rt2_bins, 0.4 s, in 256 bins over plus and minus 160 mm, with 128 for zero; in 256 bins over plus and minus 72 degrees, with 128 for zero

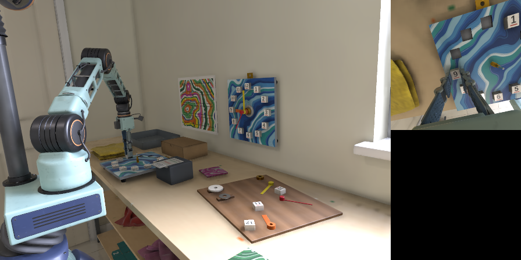R 387 497 61, 0 0 -100, 2 -100 0, 24. Base. Camera -68 -820 404, 54 82 -18, 83 -56 -7

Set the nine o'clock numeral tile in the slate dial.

0 128 129 114 128 128 128 255 128 128 128
